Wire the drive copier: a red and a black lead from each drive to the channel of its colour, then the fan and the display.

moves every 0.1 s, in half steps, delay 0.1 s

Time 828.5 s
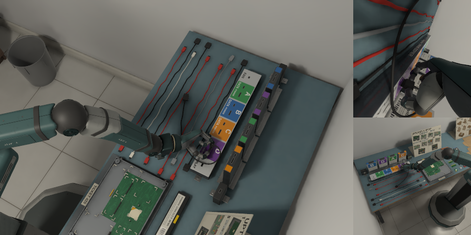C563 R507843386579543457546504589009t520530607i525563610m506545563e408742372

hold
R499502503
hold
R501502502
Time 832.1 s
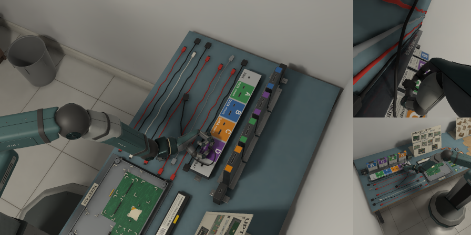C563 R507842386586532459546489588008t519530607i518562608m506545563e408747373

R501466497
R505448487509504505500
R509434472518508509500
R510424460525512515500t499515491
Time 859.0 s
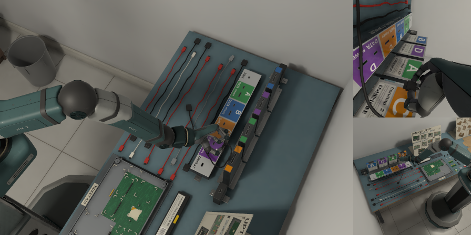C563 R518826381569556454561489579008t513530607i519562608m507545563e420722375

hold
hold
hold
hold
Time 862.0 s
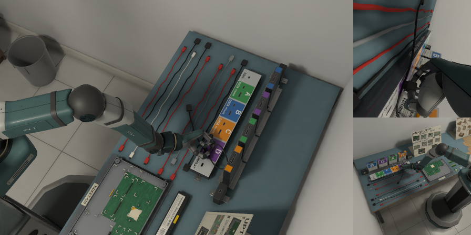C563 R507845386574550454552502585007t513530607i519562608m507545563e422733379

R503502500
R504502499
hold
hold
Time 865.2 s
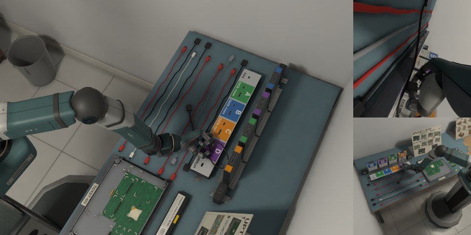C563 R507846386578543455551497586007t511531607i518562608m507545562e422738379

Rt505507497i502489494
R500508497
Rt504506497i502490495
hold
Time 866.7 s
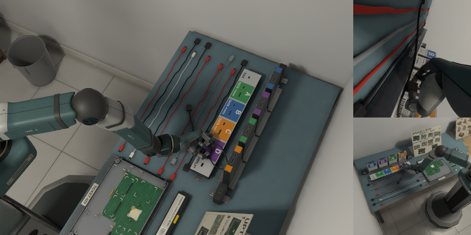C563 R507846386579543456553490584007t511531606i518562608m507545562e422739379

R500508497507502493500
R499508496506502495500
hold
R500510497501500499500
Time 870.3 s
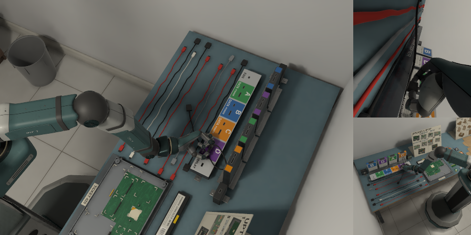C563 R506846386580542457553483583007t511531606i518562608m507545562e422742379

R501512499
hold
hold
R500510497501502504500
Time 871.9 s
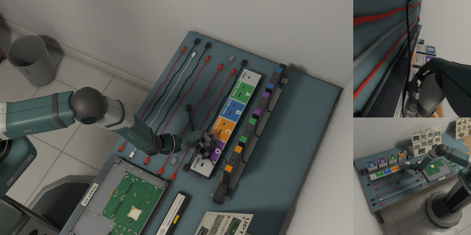C563 R506846386572555458558484580007t511531607i518562608m507545562e422736379

R497510497504502499500t508525484i506474481
R496512496506502497500t509526484m500501500
Rt509525485m500500499
R493512496503502500500
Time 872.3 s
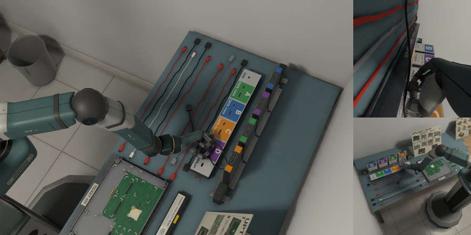C563 R507847386573555459559480578005t509533605i518562607m507545563e422738378

R494512497499500501500t510523487
R496514496497500503500
R494514497496500504500
R494514497496498504500
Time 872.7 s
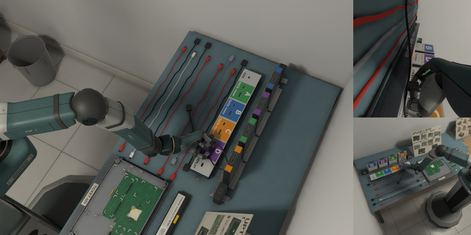C563 R507847386573555459559481579005t509533605i518562607m507545563e422738378

hold
hold
R494514497501500501500
hold
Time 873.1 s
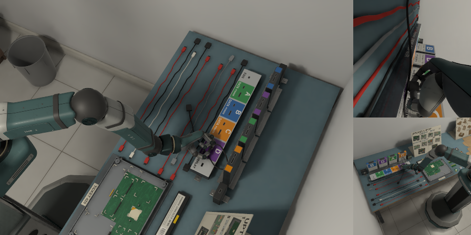C563 R507847386572555458559482579005t509533605i518562607m507545563e422737378

hold
R494512497500500500500
R493512498503500500500
R494510500504502499500
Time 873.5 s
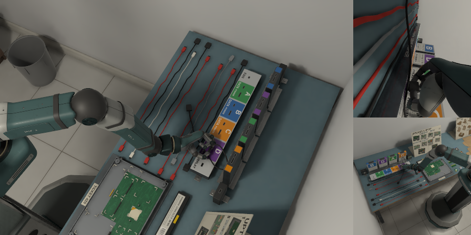C563 R507847386573555459559480578005t509533605i518562608m507545563e422738378

R494510500506502497500
R494512500507502496500
R496514498507502496500
R496516498507502496500
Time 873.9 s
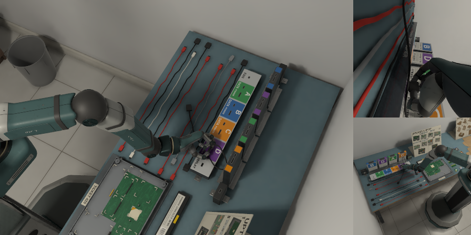C563 R507847386574555461560475576005t508533605i518562607m507545563e422739378

R496516498506502497500
R496518498504502499500
R496520498
R496520498496500504500t513523486i506474483
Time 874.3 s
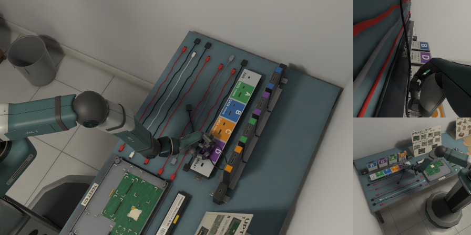C563 R506847386575555462560470574004t507534604i518562607m507545563e422741378

R496520498491498508500
R496518498491498508500
hold
R496520496503502497500
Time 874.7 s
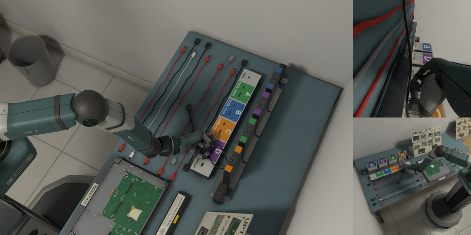C563 R506848386573555460560476577004t507534604i518562608m507545563e422739378

R496520496509504495500
R496518496510504496500
R496518496
R496518496499500501500
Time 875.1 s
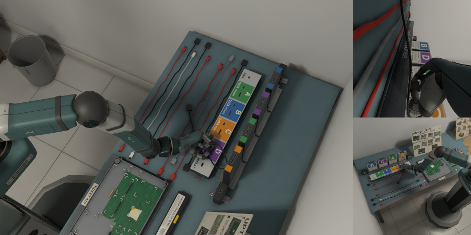C563 R506848386575555462560470574004t506535604i518562608m507545563e422741378

R496518496496500504500
R496518496496500504500
hold
hold
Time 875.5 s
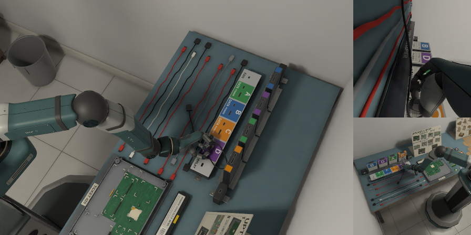C563 R506848386574555461560472575004t506535604i518562608m507545563e422740378

R497514497t514521488i506475484
R497512497t513517491i505478487m500501499
R497508497496498504500t512514494i504481490
R499506499490496507500t512510496i503484493
R499506499484494509500t511508496i503486494
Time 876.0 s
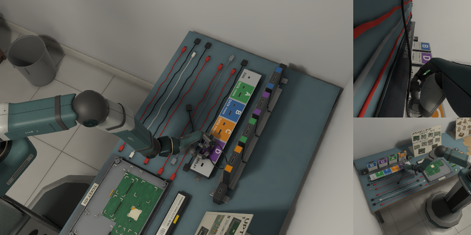C563 R506847386573555461560475576005t507534605i518562608m507546562e422739378

R499506499480494511500t510507496i502488494
R499506499480492511500t508507497i501489495
R499506499480492511500t507506497
R500504497480492511500i502490496
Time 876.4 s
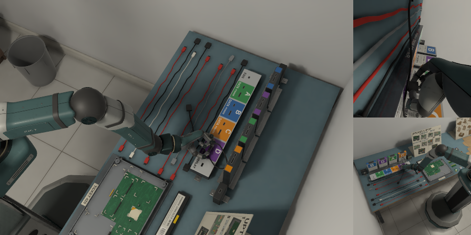C563 R506847386572554457557490582007t510532606i518563608m507546562e422735379

R499504496481492509500t506506496
R499504496484492507500
R499506499487494507500t503506496i501491496
R497506497491496505500
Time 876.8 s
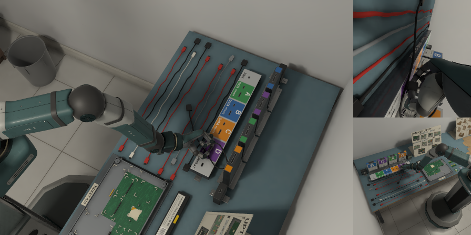C563 R507846386572553454552503585008t513531606i519563608m507546562e422733379

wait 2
R499502499t502506497i502490496m500499501
R499500499500500500500
R499500499501500499500t502507496
R499500499504502499500
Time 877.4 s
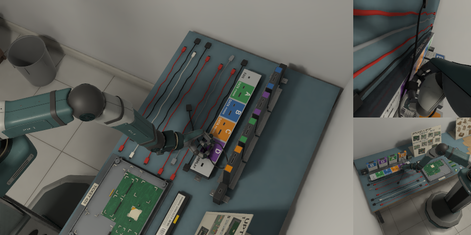C563 R507846386571552454551506586007t513531606i518563608m507545563e422733379

R499498499507504496500
R499498499510504493500
R499498499510506493500
R499498499510504493500
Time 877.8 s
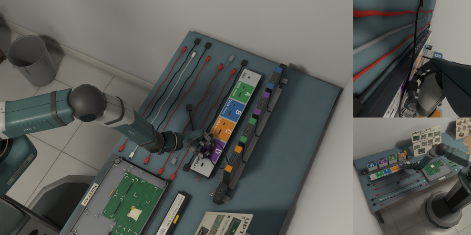C563 R507846386572553455554499584007t513531606i519563608m507545563e422734379

R499500499507504496500
R499500499504502499500
hold
R499502499
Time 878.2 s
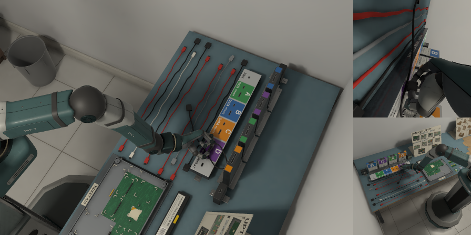C563 R507846386572553456555494583007t512531606i519563608m507545563e422735379

R499502499501500499500
R499504499
R499504499503502497500
R499504499504502499500
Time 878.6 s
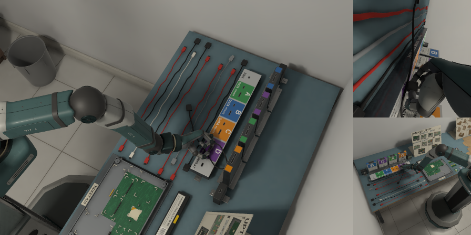C563 R507846386573553456556493583007t512531606i519563608m507545563e422735379

R499506496504502499500
hold
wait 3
R499504499501500499500
R499502499
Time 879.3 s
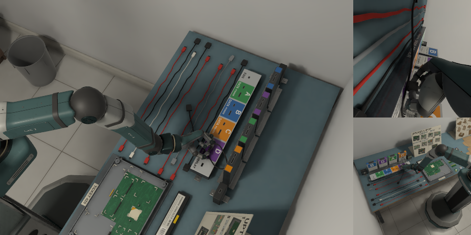C563 R507847386573553456556490582007t511531606i519563608m507545563e422736379

R499502499503502500500
R499500499504502499500
hold
R499498499
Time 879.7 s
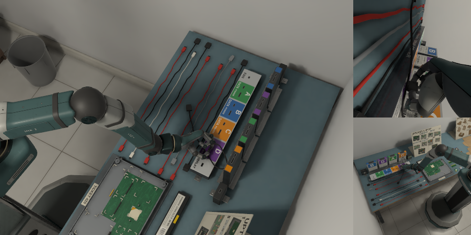C563 R506846386573553457557488581007t511531606i519563608m507545563e422736379

R499498499501500499500
hold
hold
hold
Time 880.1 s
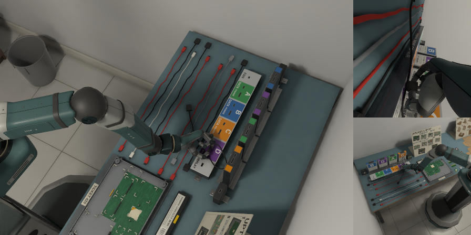C563 R506846386573553457557487581007t511531606i519563608m507545563e422736379

R497498497
hold
hold
hold
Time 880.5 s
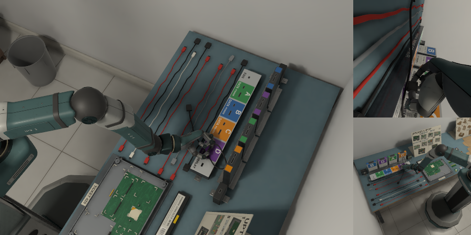C563 R506846386573553457557487581007t512531606i519563608m507545563e422736379

R499498496
hold
hold
R497498497504502499500t503508495i501489495
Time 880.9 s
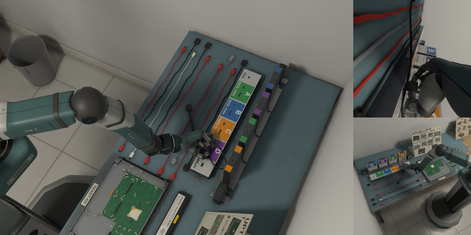C563 R506846386573553457557487581007t512531606i519563608m507545563e422736379

R497498497507504496500t502509495i501488495
R496500496509504495500
R497500497507504496500i502488495
R500502497507502496500
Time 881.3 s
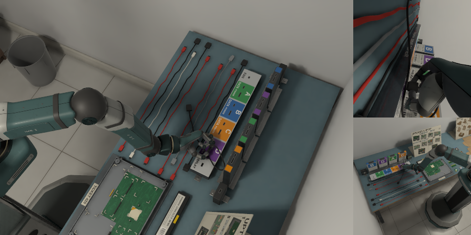C563 R506846386574553458558481579007t511531606i518563609m507545563e422737378

R500502497506502497500
R499502499504502499500
R499502499
hold
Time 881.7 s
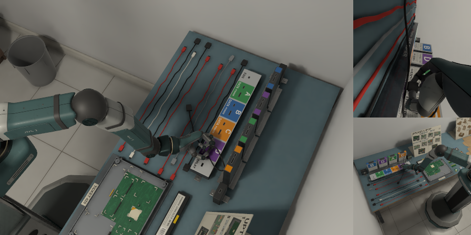C563 R506846385574553459559478578007t511532606i518563609m507545563e422738378

hold
Rt503507497i502489495
Rt504505497i502490496
R500502500494498503500t504504498i502491497
R500502500488496505500i501492497
R500502500487496507500t504503498
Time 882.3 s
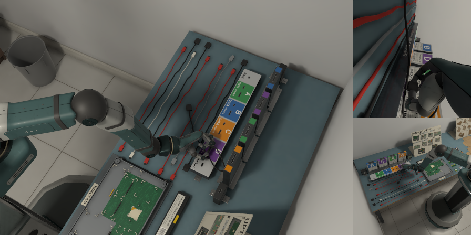C563 R506846385574553458558480579007t512531606i518563609m507545563e422737378

R500502500487496507500
R499502501487496507500i502492496
R499502501487494507500t502503499
R500502500488496505500
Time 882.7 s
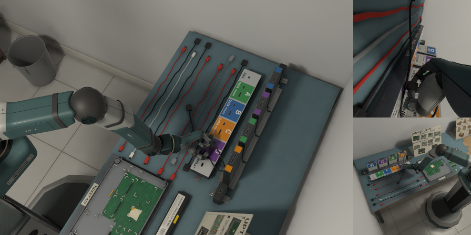C563 R506846385573552456556490582008t514531606i518563609m507545563e422735378

Ri501493497
hold
R500502500499500501500t502503498m500500501
hold
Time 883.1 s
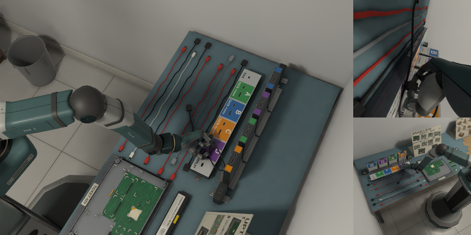C563 R506846385573552455555494583008t514531606i518563609m507545563e422734379

hold
R500498500t501504498i501492497
R500492500t501505497i502491496
R500488500t500506497m500500499
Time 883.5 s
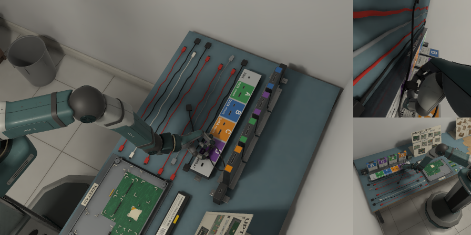C563 R506845385572552455555495583008t515530606i518563609m507545564e422733379

R500486500i502490495
R500490500
hold
hold
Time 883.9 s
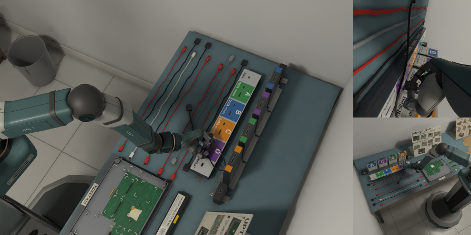C563 R506843385573552455555495583008t514531606i518563609m507545563e422732378

hold
R503500503 B498500500
R505500509500498500500 B495500500
R507500510 B492500500
R505500509 B493500501
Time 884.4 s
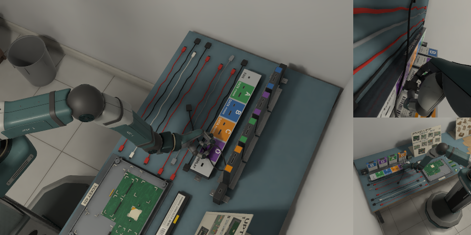C563 R506843385573552455555495583008t514531606i518563609m507545563e421732377

R504500507 B496500501
hold
R501500501
hold
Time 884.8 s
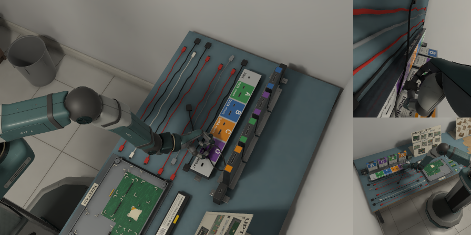C563 R506843385573552456554495584008t514531606i518563609m507545563e420733377

hold
hold
hold
Rt500507496i501489495
